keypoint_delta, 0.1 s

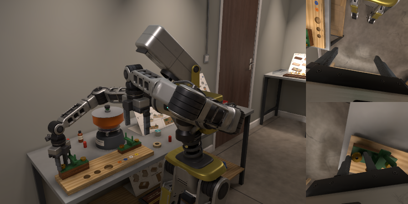R -477 676 1073, 0 100 0, 32 0 95, 39. L -73 380 865, 0 100 0, 66 0 -75, 110. Base. Camera 773, -1 31 95, 100 3 0

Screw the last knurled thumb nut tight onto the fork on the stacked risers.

R500500500512500537487500463 B500500500
